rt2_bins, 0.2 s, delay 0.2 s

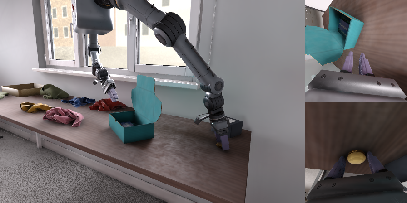R 485 -539 19, 28 -13 -95, 43 90 0, 67. L 124 26 132, 25 -68 -69, -21 66 -72, 22. Base. Camera -150 -1093 387, 42 88 -23, 90 -43 4

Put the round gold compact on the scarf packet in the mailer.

0 128 128 128 128 128 128 91 128 128 128 128 128 128 196 128 128 128
